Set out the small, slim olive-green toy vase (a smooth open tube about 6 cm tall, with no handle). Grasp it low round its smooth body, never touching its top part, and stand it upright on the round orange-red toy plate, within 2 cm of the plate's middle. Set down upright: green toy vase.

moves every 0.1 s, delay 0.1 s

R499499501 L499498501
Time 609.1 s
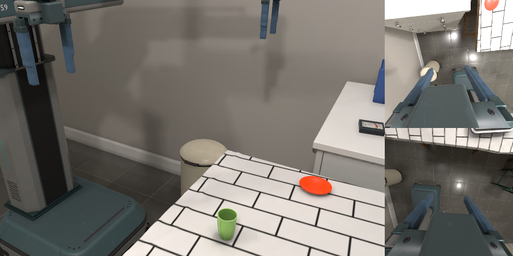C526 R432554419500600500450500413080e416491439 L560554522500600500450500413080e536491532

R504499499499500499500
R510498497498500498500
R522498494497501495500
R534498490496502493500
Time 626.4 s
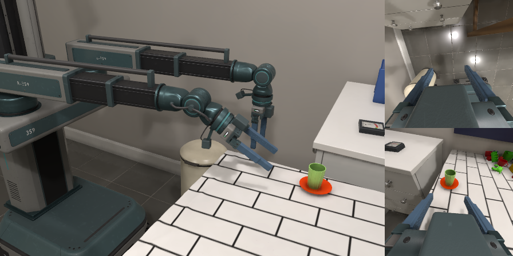C526 R554617445580552470465500406080e480584471 L560647522500600500450500413080e536584532

done
